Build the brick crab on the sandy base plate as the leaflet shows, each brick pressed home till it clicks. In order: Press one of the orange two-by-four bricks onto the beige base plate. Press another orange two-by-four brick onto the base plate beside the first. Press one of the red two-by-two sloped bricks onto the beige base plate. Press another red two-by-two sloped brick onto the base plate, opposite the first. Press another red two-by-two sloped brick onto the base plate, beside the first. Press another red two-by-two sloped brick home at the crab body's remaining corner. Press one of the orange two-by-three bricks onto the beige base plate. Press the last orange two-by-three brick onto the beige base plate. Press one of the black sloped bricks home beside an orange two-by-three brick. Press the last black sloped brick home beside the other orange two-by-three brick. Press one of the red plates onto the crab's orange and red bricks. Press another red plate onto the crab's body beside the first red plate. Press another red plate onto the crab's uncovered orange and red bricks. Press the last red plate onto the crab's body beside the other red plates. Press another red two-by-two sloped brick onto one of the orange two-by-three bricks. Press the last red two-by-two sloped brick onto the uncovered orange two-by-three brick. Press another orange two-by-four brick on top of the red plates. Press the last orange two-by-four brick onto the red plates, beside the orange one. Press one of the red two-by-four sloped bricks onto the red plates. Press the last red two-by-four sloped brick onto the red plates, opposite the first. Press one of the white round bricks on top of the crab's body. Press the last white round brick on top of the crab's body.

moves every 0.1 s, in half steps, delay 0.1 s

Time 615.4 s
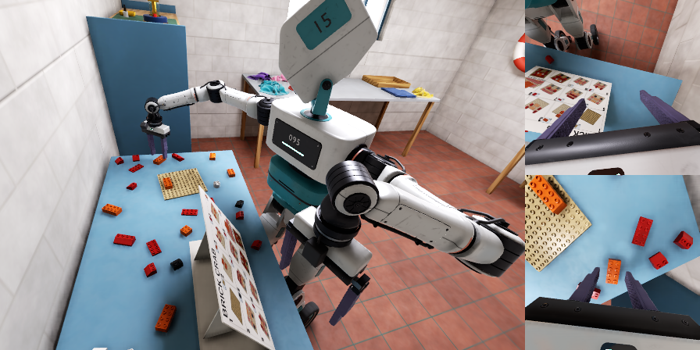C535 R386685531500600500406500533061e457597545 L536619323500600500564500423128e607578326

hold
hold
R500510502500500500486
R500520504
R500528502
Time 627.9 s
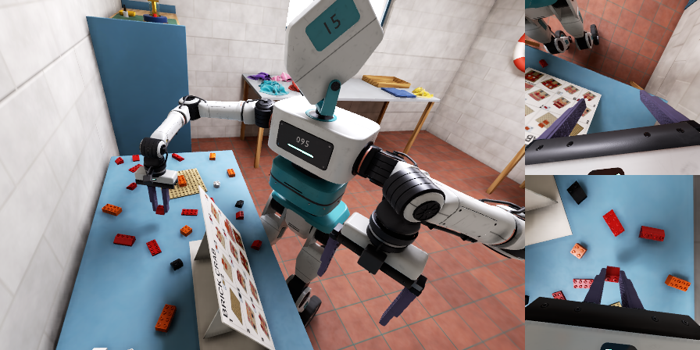C535 R423676430499600499400499500031e436602501 L559619322500600500575500433128e628578336

R486500615502446498500
R486502613502454500500
R486508605500464500500
R487512591500474498500
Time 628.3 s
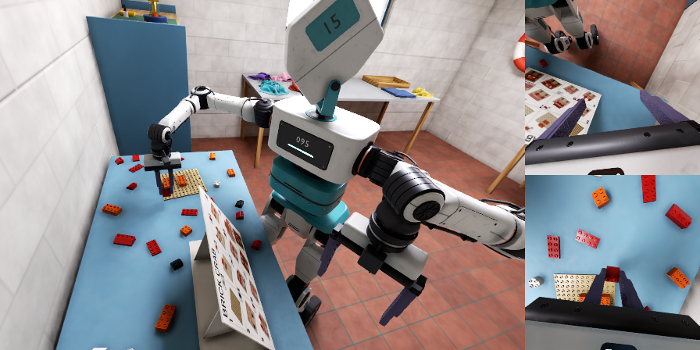C535 R419677458499600499409499459031e446598528 L559619323500600500575500433128e628578336

R492522568
R494528542502496500500
R497524520
R498514506
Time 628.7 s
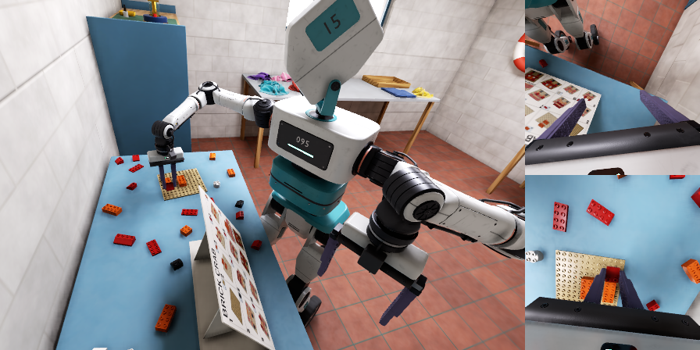C535 R418682468500600500411500454031e450596534 L559619322500600500575500433128e628578336

hold
hold
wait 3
R500520500
R500540500500502500500
